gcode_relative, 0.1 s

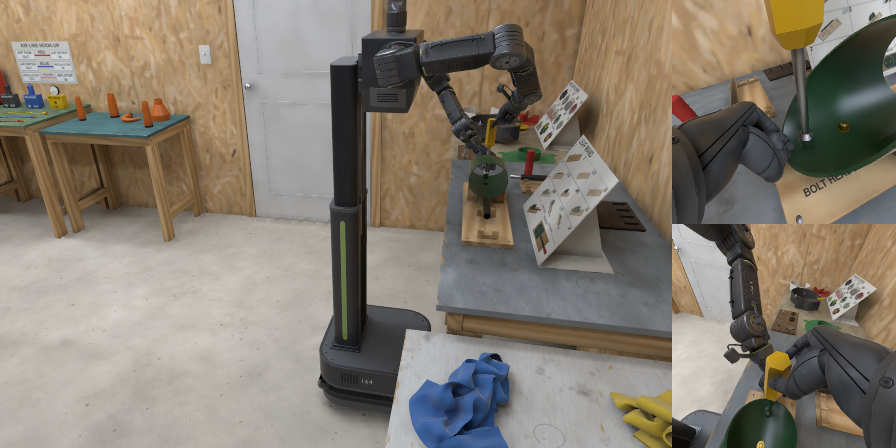R 389 130 1141, -53 9 -85, 15 99 1, 12, tips 13 23 104, 12 58 105, 5 38 52, -9 36 47, -19 36 42. L 383 157 947, 1 -50 -86, -100 3 -2, 0, tips 17 -37 68, 14 -40 105, 5 -36 63, -9 -34 55, -19 -32 50. Base. Camera 270 -1672 1595, -23 87 -43, 97 24 -3

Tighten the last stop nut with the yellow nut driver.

T1 G91 G1 X-1.5 Y0.1 Z0.4 A0.0 B0.0 C0.0 S0.0
